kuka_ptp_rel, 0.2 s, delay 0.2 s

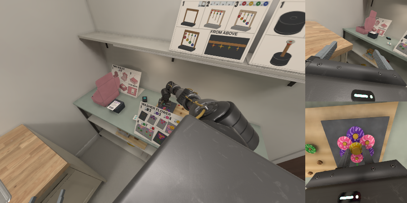R joints 34 46 -17 36 -71 -39 114, 458 -617 58, 0 0 -100, 91 41 0, 35. L joints 15 51 -75 93 38 13 -136, 489 256 162, 82 -58 -7, -58 -81 -5, 110. Torso joints 945. Base. Head -48 45. Camera 105 -61 823, 47 -53 -71, -74 -67 0

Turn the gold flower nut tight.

R: PTP_REL {A1 1.36, A2 0.90, A3 -6.05, A4 0.37, A5 0.62, A6 4.25, A7 -21.11}
